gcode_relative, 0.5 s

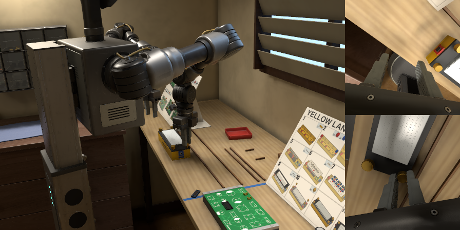R 378 -11 839, 0 0 -100, 93 37 0, 16. L 369 303 881, 0 0 -100, 21 -98 0, 47. Base. Camera -287 -1177 1415, 44 84 -32, 88 -48 -6

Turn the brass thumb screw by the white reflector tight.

T1 G91 G1 X0.1 Y-0.1 Z0.9 A0.2 B0.5 C-58.9 S0.3
